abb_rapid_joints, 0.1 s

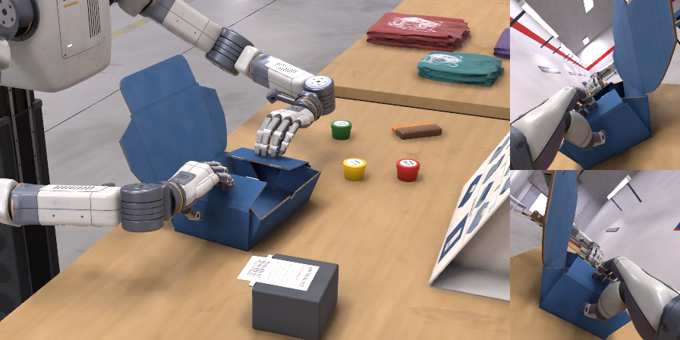R joints 19 41 -20 87 121 -71 -82, 497 -180 882, 9 66 -75, 9 74 66, 54, tips 15 14 124, 21 81 126, 4 85 126, -12 80 121, -28 82 109. L joints 44 33 -52 74 131 -68 -90, 527 51 881, -7 -66 -75, 10 74 -67, 50, tips 15 -18 124, 21 -81 126, 4 -84 126, -13 -77 121, -27 -77 109. Torso joints 693. Base. Camera 1137 -1439 1571, -36 84 -41, 92 39 0
T_ROB_R: MoveAbsJ [18.6,41.4,-19.6,87.4,121.0,-71.0,-82.5], vmax, fine, tool0;
T_ROB_R: g_MoveTo 54.2;
T_ROB_R: Set_thumb [15.1,13.7,124.2];
T_ROB_R: Set_index [20.9,80.9,125.5];
T_ROB_R: Set_middle [3.8,84.9,126.0];
T_ROB_R: Set_ring [-12.0,79.7,121.2];
T_ROB_R: Set_little [-27.8,82.1,109.0];
T_ROB_L: MoveAbsJ [43.6,33.0,-52.4,73.8,131.4,-67.5,-89.8], vmax, fine, tool0;
T_ROB_L: g_MoveTo 49.6;
T_ROB_L: Set_thumb [15.3,-18.4,123.9];
T_ROB_L: Set_index [21.4,-81.5,125.6];
T_ROB_L: Set_middle [4.2,-84.4,125.7];
T_ROB_L: Set_ring [-12.7,-77.1,121.5];
T_ROB_L: Set_little [-27.1,-77.0,109.2];
Set_torso [693.2];
Set_base [0.0,0.0,0.0];

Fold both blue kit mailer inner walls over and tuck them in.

T_ROB_R: MoveAbsJ [18.9,41.4,-20.1,86.8,120.4,-71.1,-82.4], vmax, fine, tool0;
T_ROB_R: g_MoveTo 38.8;
T_ROB_R: Set_thumb [15.2,13.8,124.3];
T_ROB_R: Set_index [20.9,77.9,125.5];
T_ROB_R: Set_middle [3.8,73.9,124.5];
T_ROB_R: Set_ring [-11.8,79.4,121.3];
T_ROB_R: Set_little [-27.8,82.3,109.0];
T_ROB_L: MoveAbsJ [44.5,32.9,-53.5,73.5,130.0,-67.4,-88.6], vmax, fine, tool0;
T_ROB_L: g_MoveTo 34.6;
T_ROB_L: Set_thumb [15.8,-21.9,123.5];
T_ROB_L: Set_index [21.3,-75.2,125.3];
T_ROB_L: Set_middle [4.2,-78.9,125.3];
T_ROB_L: Set_ring [-12.6,-75.5,121.4];
T_ROB_L: Set_little [-27.2,-76.8,109.2];
Set_base [0.0,0.1,0.0];
